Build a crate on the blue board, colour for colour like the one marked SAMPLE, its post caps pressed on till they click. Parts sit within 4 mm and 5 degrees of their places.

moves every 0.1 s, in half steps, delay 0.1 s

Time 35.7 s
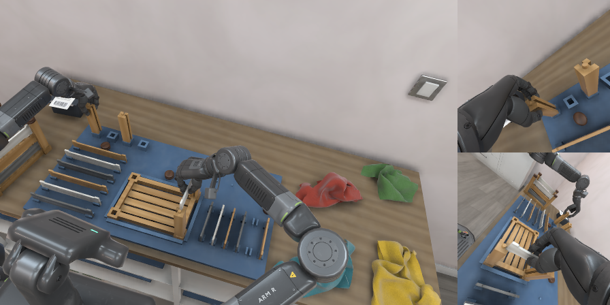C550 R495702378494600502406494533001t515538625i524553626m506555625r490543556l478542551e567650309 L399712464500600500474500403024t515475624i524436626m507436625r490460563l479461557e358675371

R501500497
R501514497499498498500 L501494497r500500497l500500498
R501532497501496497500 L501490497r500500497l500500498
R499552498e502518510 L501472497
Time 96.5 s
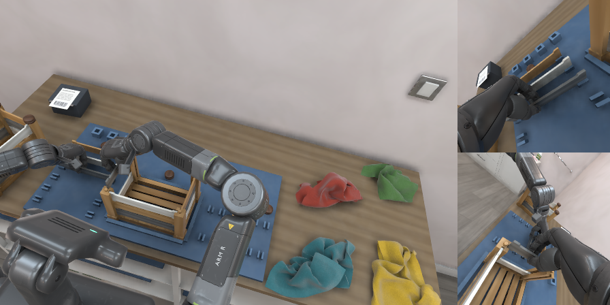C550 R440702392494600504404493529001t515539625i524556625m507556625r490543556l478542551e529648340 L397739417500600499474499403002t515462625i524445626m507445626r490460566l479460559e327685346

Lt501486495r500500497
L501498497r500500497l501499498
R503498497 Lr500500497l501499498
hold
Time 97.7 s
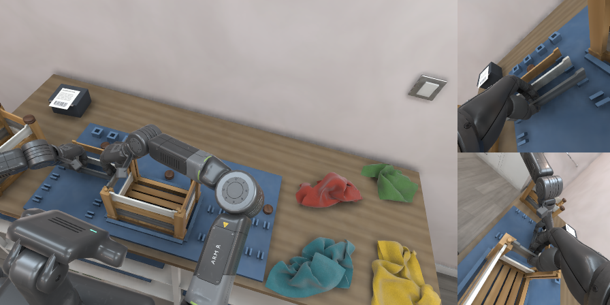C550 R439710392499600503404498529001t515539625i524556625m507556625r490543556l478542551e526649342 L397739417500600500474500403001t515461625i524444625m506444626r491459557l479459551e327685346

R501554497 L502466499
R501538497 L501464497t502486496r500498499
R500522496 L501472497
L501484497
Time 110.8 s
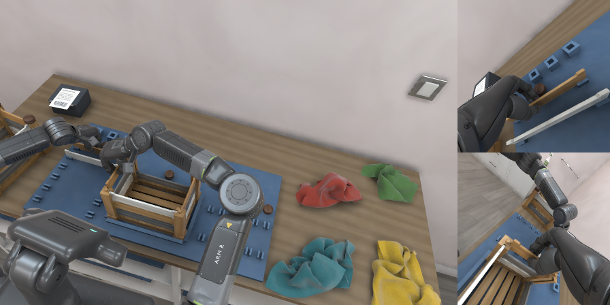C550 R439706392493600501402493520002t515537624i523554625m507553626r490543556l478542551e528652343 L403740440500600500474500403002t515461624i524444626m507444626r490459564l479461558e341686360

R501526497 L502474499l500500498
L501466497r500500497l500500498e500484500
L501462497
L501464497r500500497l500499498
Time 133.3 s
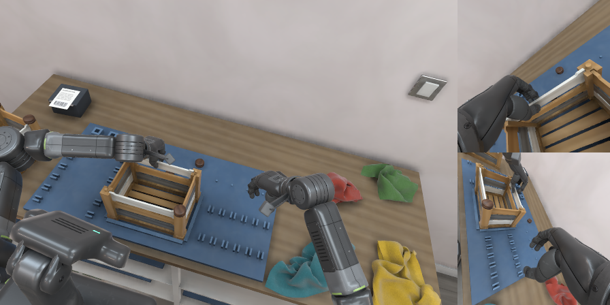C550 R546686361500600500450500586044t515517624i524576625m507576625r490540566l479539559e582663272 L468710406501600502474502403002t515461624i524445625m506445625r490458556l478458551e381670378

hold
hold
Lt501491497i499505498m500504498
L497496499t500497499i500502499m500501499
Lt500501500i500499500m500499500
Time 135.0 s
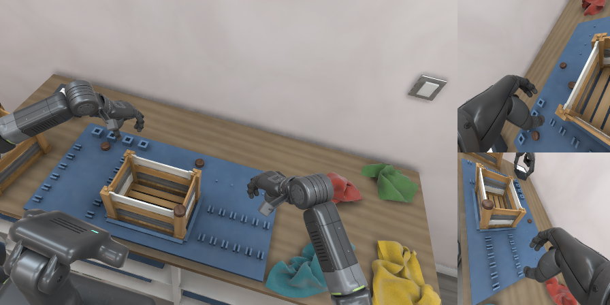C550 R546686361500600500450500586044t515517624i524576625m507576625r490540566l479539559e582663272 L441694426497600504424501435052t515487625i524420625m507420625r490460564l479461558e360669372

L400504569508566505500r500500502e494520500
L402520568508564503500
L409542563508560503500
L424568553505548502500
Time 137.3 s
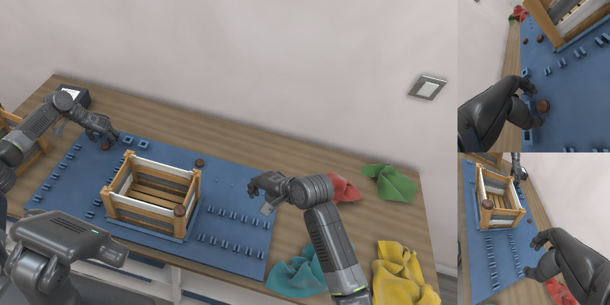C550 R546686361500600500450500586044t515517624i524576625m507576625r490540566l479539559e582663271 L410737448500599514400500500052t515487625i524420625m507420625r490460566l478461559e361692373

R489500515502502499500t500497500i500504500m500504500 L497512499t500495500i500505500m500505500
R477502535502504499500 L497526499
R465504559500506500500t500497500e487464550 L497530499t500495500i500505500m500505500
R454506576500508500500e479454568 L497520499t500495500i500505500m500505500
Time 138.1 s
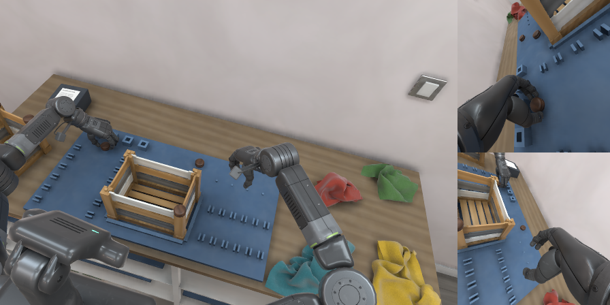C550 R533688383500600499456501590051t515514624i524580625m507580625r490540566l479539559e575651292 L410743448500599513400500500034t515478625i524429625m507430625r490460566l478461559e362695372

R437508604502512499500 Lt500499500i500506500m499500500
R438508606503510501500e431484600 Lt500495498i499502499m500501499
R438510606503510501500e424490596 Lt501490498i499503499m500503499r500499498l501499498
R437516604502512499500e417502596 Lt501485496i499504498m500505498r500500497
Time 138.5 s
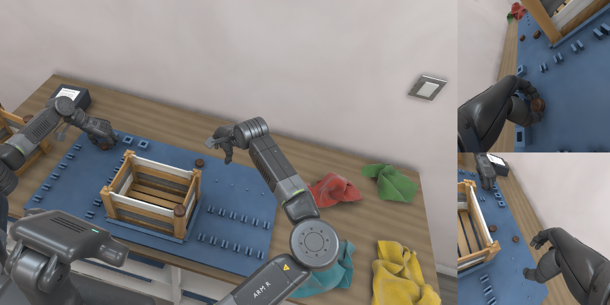C550 R518691409500600499465501594051t515514624i524580625m507580625r490540566l479539559e563646313 L410743448500599514400500500030t515477625i524432626m506432625r490460566l478461559e362695372

R441530598502512499500e417516590 L499494498t501487497l501500497
R446548592504510500500e419530585 L501488497i499507498m500506498r500500497l500500498
R456574575504508500500 L501472497t501489498r500500497l500500498
R468596555502506499500 L500454496501498502500r500500497l500500498
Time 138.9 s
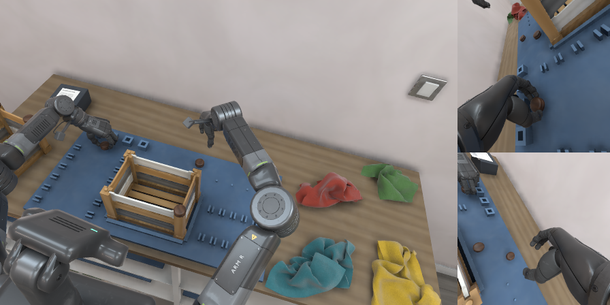C550 R507697427500600499471501596051t515514624i524580625m507580625r490540566l479539559e545649332 L410742448500599514400500500029t515475624i524432625m506432625r490460562l479461556e361695372

R484610532 L502430495
R494614513e490552523 L503410497500500500500i499506499r500499497l501499498e505456507
R501606502503502501500 L503392497e510446509
R501592497 L502382493r500499498l500499498e511444506
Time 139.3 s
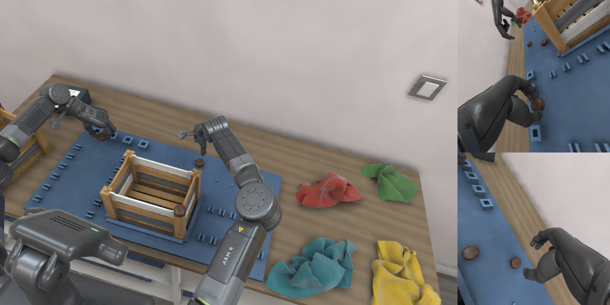C550 R502723436500600499474501596051t515514624i524580625m507580625r490540566l479539559e539660341 L410726448500599514400500499029t515476624i524432625m507432625r490460559l479460554e360689373

R503566497 L508382477500498500500
R501546497 L515386462500496500500r499499498l500499498
R501520497 L522406436500494500500
L530428411500492500500
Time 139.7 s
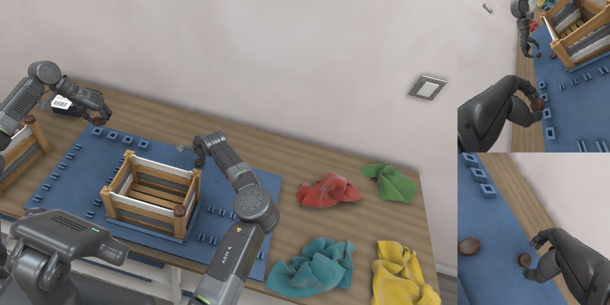C550 R502736436500600500474500597051t515514624i524580625m507580625r490540566l479539559e539667343 L412702443500599514400500497029t515476624i524432625m507432625r490459557l479459552e359678372

L537454396500490500500r500498499l500500499e444492466
L540478388498488501500e445496463
R501498497 L543492383498488501500e450498464
L543498385499488498500
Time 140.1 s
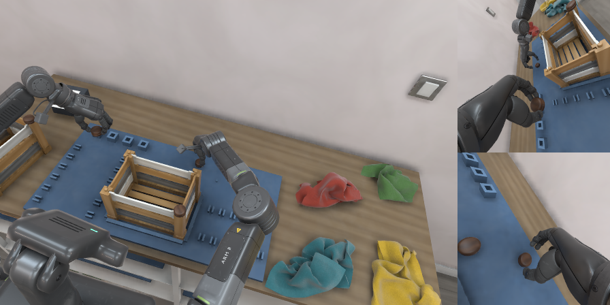C550 R502736436500600500474500597051t515514624i524580625m507580625r490540566l479539559e539667343 L418694424498599514400500491029t515476624i524432625m507432625r490457556l478458551e347676365

L543498385499488498500
L542500383497488499500
L542498383498490501500
L541500385500490500500
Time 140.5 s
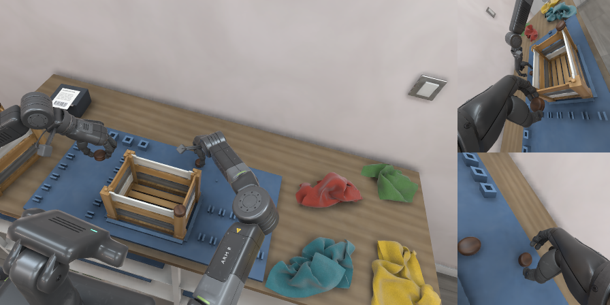C550 R502737436500600500474500597051t515514624i524580625m507580625r490540566l479539559e539668343 L428694396497599514402500481029t515476624i524432625m507432625r490457556l478459550e340675360

L535504401499490498500
L528510418497492499500e500490500
L517520450e503496501
L510526477498498501500e501506502
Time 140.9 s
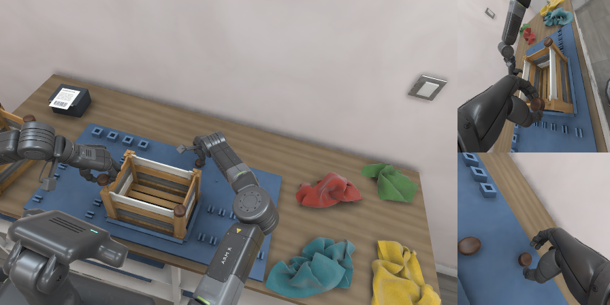C550 R502736436500600500474500597051t515514624i524580625m507580625r490540566l479539559e539668343 L434696377496599514403500474029t515476624i524432625m507432625r490457556l478459550e339673359

L503520492e497506499
hold
hold
hold
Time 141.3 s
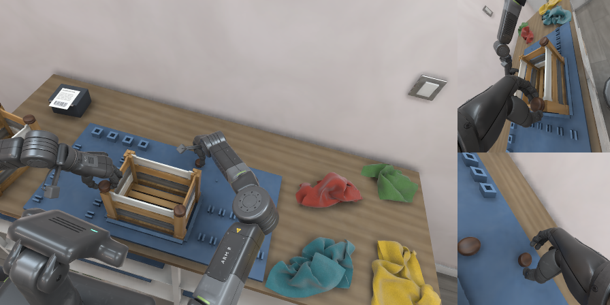C550 R502736436500600500474500597051t515514624i524580625m507580625r490540566l479539559e539668343 L435699376496599513404500474029t515476624i524432625m507432625r490457556l478459550e339674359

hold
hold
R505498496 L504498499
hold
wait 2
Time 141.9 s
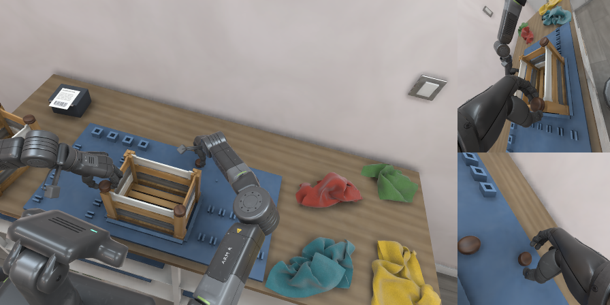C550 R503737436500600500474500597051t515514624i524580625m507580625r490540566l479539559e539668342 L435699376496599513403500474029t515476624i524432625m507432625r490457556l478459550e339674359

R499510498t500504500i500497500m500498500 L500500496501500497500
R499524496t500506500i500495500m500495500 L499502496503500497500
R499528496 L499504496
R499520498t500504500i500495500m500495500 L499506498
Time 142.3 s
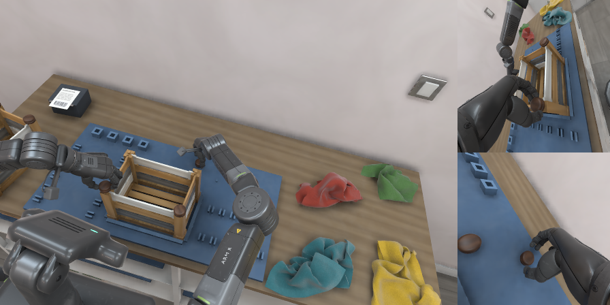C550 R503740436500600500474500597044t515517624i524576625m507577625r490540566l479539559e539669343 L435700376498599514403501474029t515476624i524432625m507432625r490457556l478459550e339674358

R501512497t500504500i500495500m500495500 L501508497
Ri500495500m500495500 L501508497
Rt500504500i500495500m500495500 L501508497
Rt500504500i500495500m500495500 L501506497
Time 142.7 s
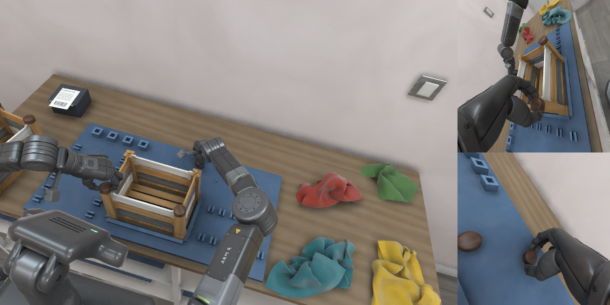C550 R502742436500600500474500597035t515521624i524571625m507571625r490540566l479539559e539671343 L435702376497599514403501474029t515476624i524432625m507432625r490457556l478459550e338675358

Rt500504500i500495500m500495500
Rt500501500i499500500m499500500
Rt500505499i499499499m500499499r500501499
R501496497t501510498i499497499m500497499r500500497l500500498
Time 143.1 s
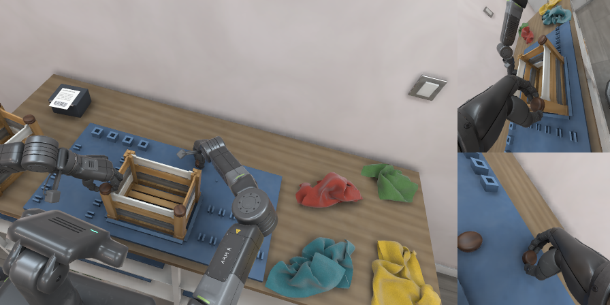C550 R502742436500600500474500597031t515523625i524568626m506568625r490540566l479539559e539671343 L435703376498599514404501474029t515476624i524432625m507432625r490457556l478459550e338676358

R501494497t501512497i499494498m500495498l501500497
R501488497i499494499r500500497
R501472497i499493499m500494498r500500497l501501497
R501454497r500500497
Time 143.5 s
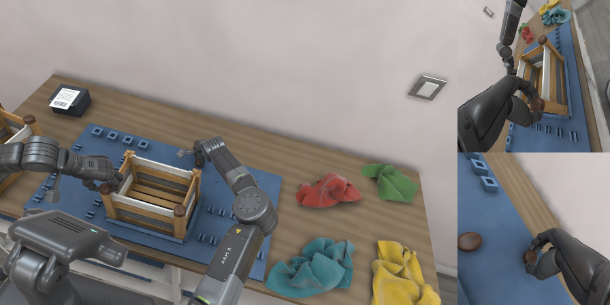C550 R503741436500600500474500597028t515525624i523568625m506568625r490540563l479539557e539670343 L435703376497599514403501474029t515476624i524432625m507432625r490457556l478459550e338676358

R501428497r500500497l500500498
R501408497r500500497l500500498e499458492
R499388498e494448490
R499378496499498498500t500511498r500501497l500501498e491450488
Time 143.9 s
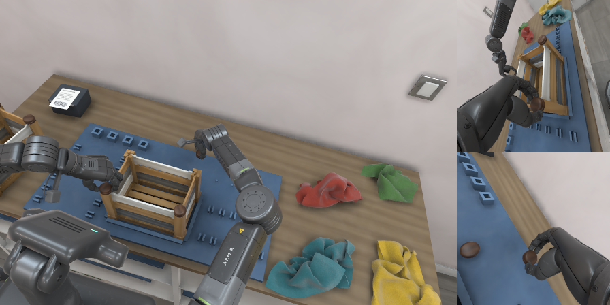C550 R503725436500600500475500597028t515524624i523567625m506568625r490540559l479540554e540664341 L435703376497599514403501474029t515476624i524432625m507432625r490457556l478459550e338676358

R499376486e495444481
R498386467498500501500
R498404434i500495499r499501499l500501499
R497432405
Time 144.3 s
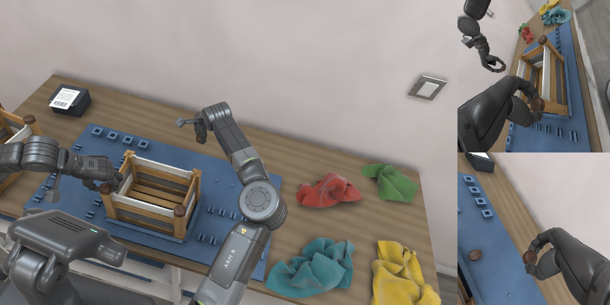C550 R502700431500600500474500597028t514524624i523567625m507568625r490541557l479541552e539652337 L435703376498599514403501474029t515476624i524432625m507432625r490457556l478459550e338675358

R496462386e556444423
R494486378r500502499e552452420
R493502389e547468428
R494510408e537482445
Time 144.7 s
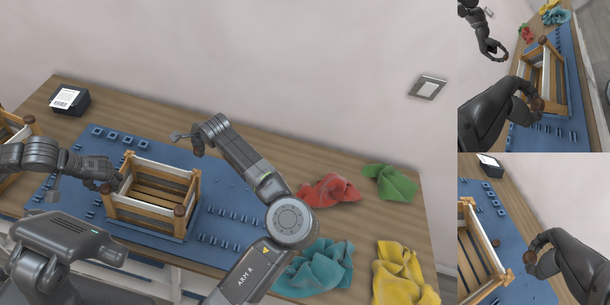C550 R501693408500600500474500597028t514524624i524567626m507568625r490542556l478541551e551640321 L435703376497599514403501474029t515476624i524432625m507432625r490457556l478459550e338676358

R497522443e523494470
R500532472
R501522491
hold
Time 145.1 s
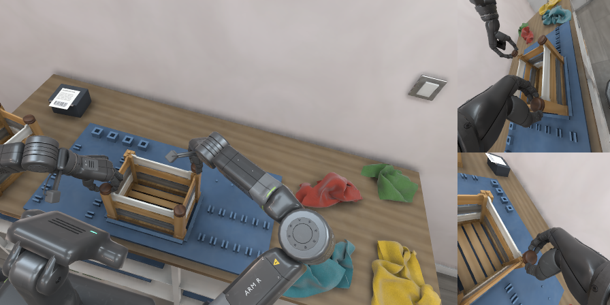C550 R500698397500600500474500597028t514524624i524567626m507568625r490543556l478541551e556638314 L435703376497599514403501474029t515476624i524432625m507432625r490457556l478459550e338676358

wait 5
L499500498
Rt502511498
hold
hold
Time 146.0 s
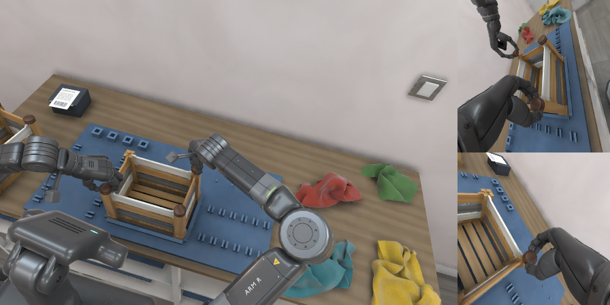C550 R500699397500600499474501597028t515524624i524567626m507568625r490543556l478541551e556638314 L435703376498599514403501474029t515476624i524432625m507432625r490457556l478459550e338676357

Lt503478494i499511497m499510497r500501501l500500501
L501502497t504464486i498518494m499517493l500500502
L501506497t505458481i497521492m499520491l500500501
L501510497i497522492m499521491
L499514498r500499499
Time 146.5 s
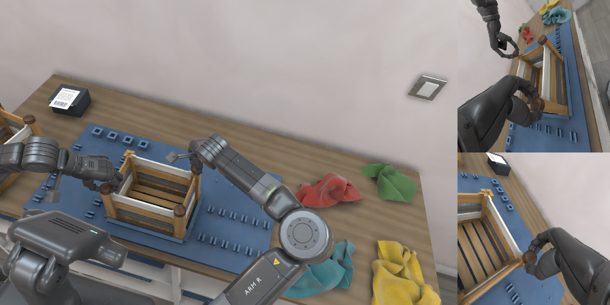C550 R500699397500600499474501597028t515524624i524567626m507568625r490543556l478541551e556638314 L435703376498599515404502474027t515474624i524433625m506433625r490458557l478459552e338676357

L499518498
L499522498l501500499
L501524497
L501526497
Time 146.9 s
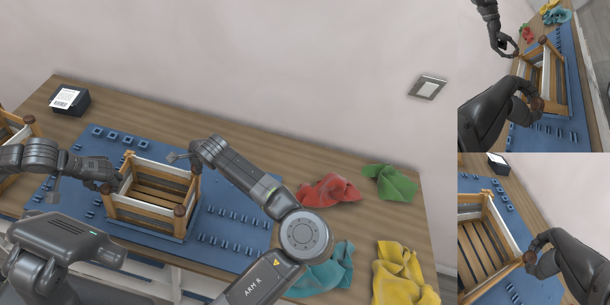C550 R500699397500600500474500597028t515524624i524567626m507568625r490543556l478541551e556638314 L435703376498599515404502474026t515474624i526433625m506433624r490457556l478459551e338676357

hold
L499516498
L499508498
L500500500
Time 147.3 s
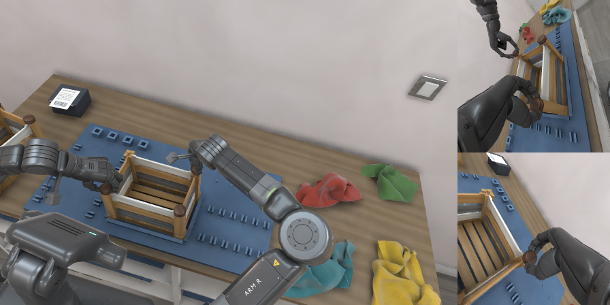C550 R500699397500600500474500597028t515524624i524567626m507568625r490543556l478541551e556638314 L435703376498599515404502474026t513474624i526435625m505433624r490457556l478459551e338676357

L500494500
L499490498
L501486497499500498500
L500488496
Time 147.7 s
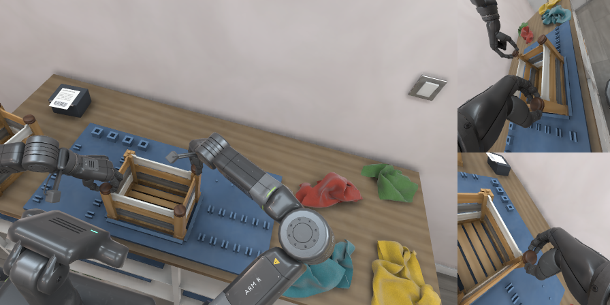C550 R500699398500600499474501597028t515524624i524567626m507568625r490543556l478541551e556638314 L435703376497599514403501474025t514474624i526435625m505433625r490457556l478459551e338676358

hold
hold
hold
R500504500501500504500 L502502499
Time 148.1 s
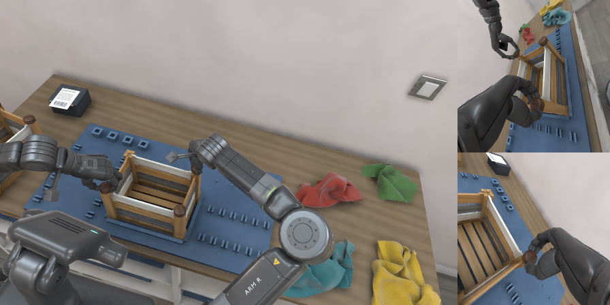C550 R500699397500600499474501597028t515524624i524567626m507568625r490543556l478541551e556638314 L435701376498599514403502474025t514474624i526435625m505433625r490457556l478459551e338676358

R500508500502500506500 L501504497t505459481m500520491
R501508497 L501506497
R501506497 L499506498
R499508498
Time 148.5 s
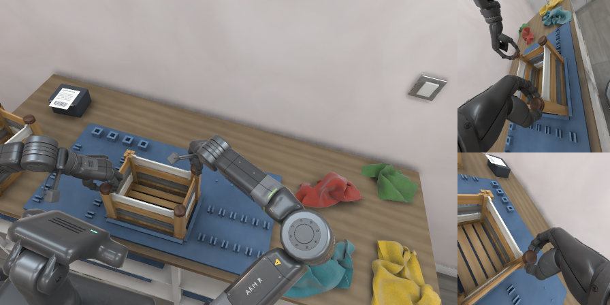C550 R500700398498600500474499597028t515524624i524567626m507568625r490543556l478541551e557639314 L435703376498599514404502474025t514474624i526435625m506433625r490457556l478459551e338676357

R499510498t500511497i499494498m499495499
R501508497
R502504499
hold
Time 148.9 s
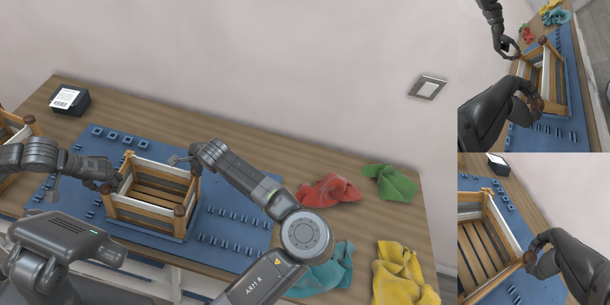C550 R500702398498600500474499597028t515524624i524567625m506568625r490543556l478541551e558640314 L435703376498599514404502474025t514474624i526435625m506433625r490457556l478459551e338676357

R499500498
hold
hold
Rt501515497i499493498m500494498 Lt503468488i496515496m499516494
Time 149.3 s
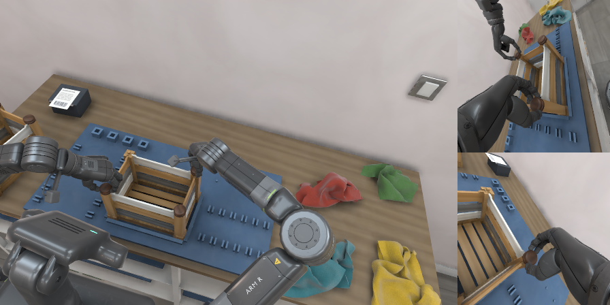C550 R500702398498600500474499597028t515524624i524567625m506568625r490543556l478541551e558640314 L435703376498599514404502474025t514474624i526435625m506433625r490457556l478459551e338676357

Rt503528491i498486496m500487495r500500501l500500501 L501498497t501488497i498505499m500506498
R501504497t505541483i497479493m500481492 Lt500501500i500499500m500499500
R501508497t505541482m500481491 L502494499t500501500m501499500
R501512497i497479492m499480491r500500499l500500499 L502476499t500501500i500498500m500498500
R501516497498500501500 L506458504t500501500i500498500m500498500
R501522497 L525456527493504498500t500506500i500494500m500495500r500501501l500501501
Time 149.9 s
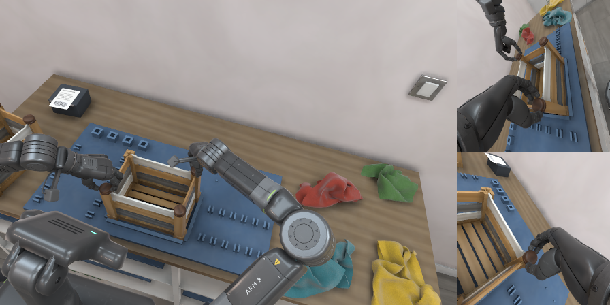C550 R500703398498600501474498597026t514526624i524566625m506567625r490543556l478541552e558640314 L435700376498599514403502474030t514476624i526432625m506431625r490457556l478459551e338676358

R502526499 L550464556486510497500t501510500i499489500m500489500r500501502l501503503
R504526499 L570480582480514497500t501510500i498490500r500502506l500502505e576494557
Rt506541481e497502503 L582492595478516498500t501506500i498493500m500494500r500501504e594498560
R504516499 L586498600477516496500r500501507e609506559
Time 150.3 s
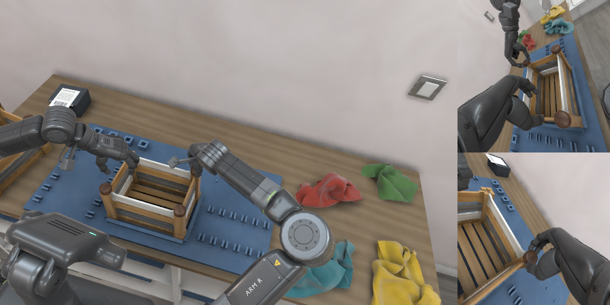C550 R500703398497600501474498597026t514526624i525566625m505567625r490543556l478541551e558641315 L446694388500600502402501481050t515486624i525422625m506420625r490459560l478461555e349673366

R501508497 L586502600477516496500l500499503e618504551
R501502497 L581514593478514498500
R501496497 L574522581480512499500t500499500l501500502
R501490497 L563546570483512500500l501500501
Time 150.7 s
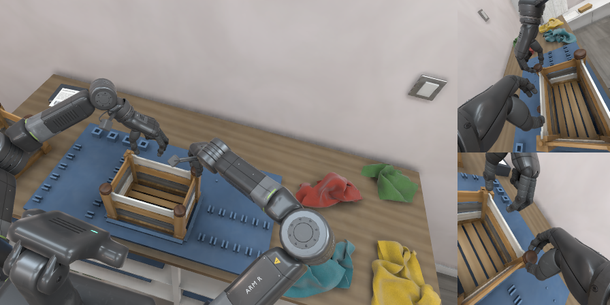C550 R500703398497600500474499597025t514526624i525566625m505567625r490543556l478541551e557640314 L462695406502599486400500491053t515487624i524420625m506420625r490459565l478460558e374674377

R499486496 L555574560487510499500l500500501
R497486497 L538602543491508499500r500500501l500500501
R497490497 L520618524496504500500
L506616510e513554499
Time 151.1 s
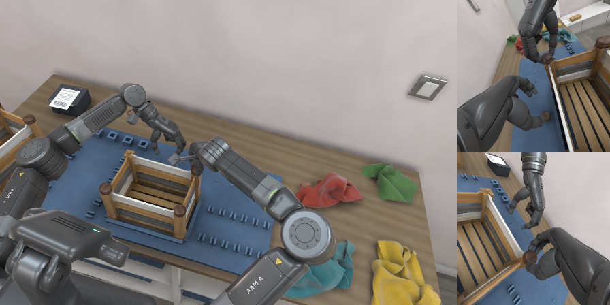C550 R500701398497600500474500597025t514526624i525566625m505567625r490543556l478541551e557639314 L475713419500597474400500500052t515487624i524420625m506420625r490459566l478460559e397680380

L499606503
L497582499
L499558496
L499532498
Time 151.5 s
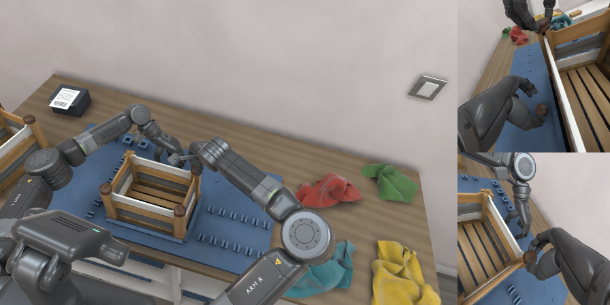C550 R500701398497600500474499597025t514526624i525566625m505567625r490543556l478541551e557639314 L475734420500597474400500500052t515487624i524420625m506420625r490459566l479461559e398691380

L499512498
hold
hold
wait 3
R497498499 L495496498
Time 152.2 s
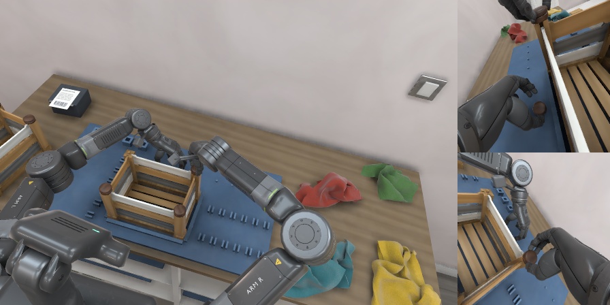C550 R500701398497600500474499597025t514526624i525566625m505567625r490543556l478541551e557639314 L476737420500597474400500500052t515487624i524420625m506420625r490459566l479461559e398694379

hold
R497498497
R497498497 L499498498
hold
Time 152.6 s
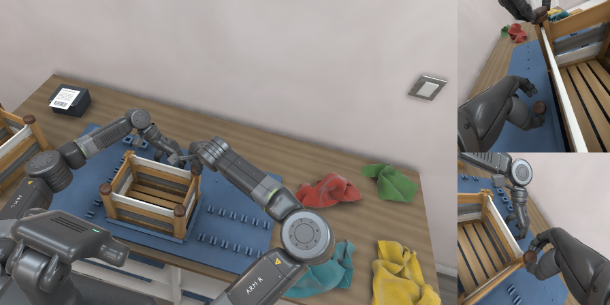C550 R500701398497600500474499597025t514526624i525566625m505567625r490543556l478541551e557639314 L475736420500597474400500500052t515487624i524420625m506420625r490459566l479461559e398694380

Rt505537484i496481493m500482492 L499502498t500497500i500503500m500503500
R499502498t504530489i497485495m500485494 L499514498t500495500i500505500m500505500
R499506498t503525492i498488496m500488495 L499526498t500495500
R499508498t503521494i498489497m501490496 L499528498t500496500i500505500m500505500
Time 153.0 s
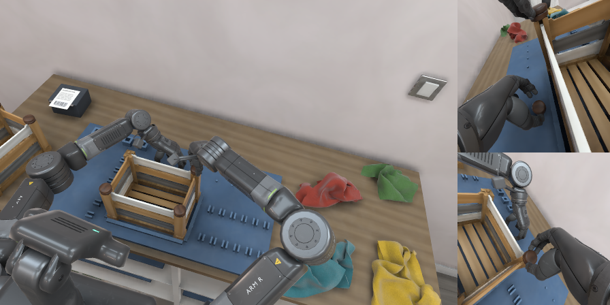C550 R500701398497600500474499597026t514526624i524566625m505567625r490543556l478541551e557639314 L475739420500597474400500500045t515483624i524423625m506423625r490459566l479461559e398694379

R497506499t502519495i498490498m501491497 L499520498t500496500i500505500m500505500
Rt502517496i498491498m500492498 L499510496t500496500i500505500m500505500
Rt502516496i498492498m500493498 Lt500496500i500505500m500505500
Rt502515497i499493498m500494498 Lt500496500i500504500m501505500
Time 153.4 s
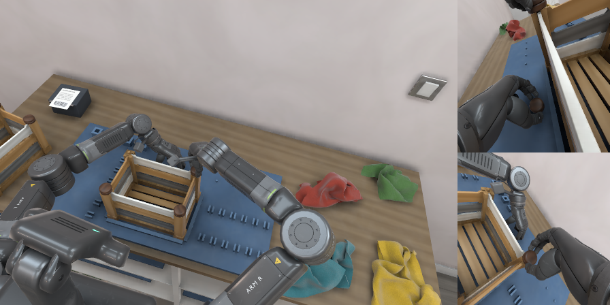C550 R500703398497600500474499597027t514524624i524566625m506567625r490543556l478541551e557640314 L475743420500597474400500500035t515479624i524429625m506429625r490459566l479461559e398697379

Rt501514497 Lt500496500i500505500m501505500
Ri499494498 Lt500501500i500505500m500499500
Rt501514497 Lt500498500i499500500m500501500
Rt501513497m500495498 Lt500493499i499501500m500503499r500500499
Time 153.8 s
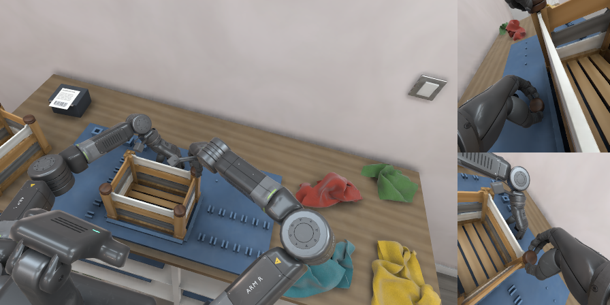C550 R500703398497600500474499597027t514524624i524566625m506567625r490543556l478541551e557640314 L475743420500597474400500500031t515479625i524434626m506431626r490459566l479461559e398697379

L497496499t501488498i499503499m500506498r500500497l500500497
L497492499t501491498i500503499m500504498l501500497
Ri499494499 L499486498t500491498i500505498m500506498r500500497
L499472498i499505499r500500497l501499498
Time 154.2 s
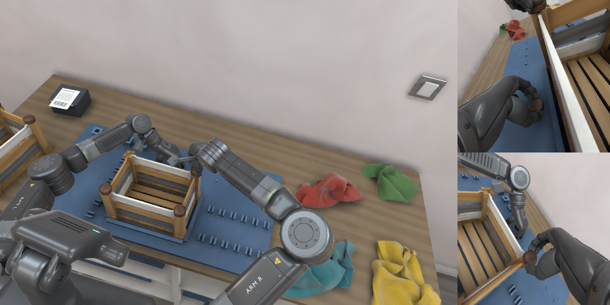C550 R500703398497600500474499597027t514524624i524566625m506567625r490543556l478541551e557640314 L475742420500597474400500500029t515476624i524433625m507432625r490459564l479460557e398697379

L499456498t500491498l500500498
L497434499r500500497l500500498e502464506
L497414499t501490498i500504499r500500497l500500498e505450507
L499396498e508442505
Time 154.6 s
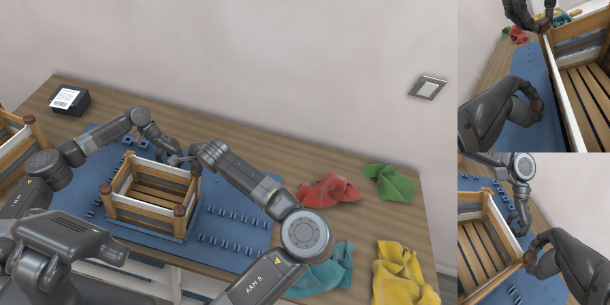C550 R500703398497600500474499597028t514524624i524567626m506567625r490543556l478541551e557640314 L475734420500597474400500500029t515477624i524433625m507432625r490460561l479460555e398692380

L499386496m499505499r500499497l500499498
L494380496
L483386496498494501500
L456400487498478501500r499499499l500499499
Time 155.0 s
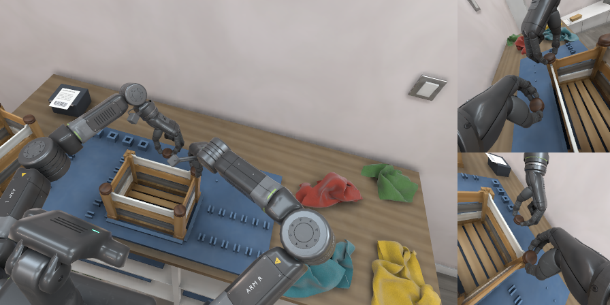C550 R500703398497600500474499597028t514524624i524567626m506567625r490543556l478541551e557640314 L474707420500597474400500499029t515476624i524434625m506432626r491459557l479459552e399680380

L424424480500464500500e386472493
L396454476500454500500i499504499m500506498r499499499
L391482474500450500500t501489498r500499499
R499500498 L402504474500454500500t501487498i499505499m500507498
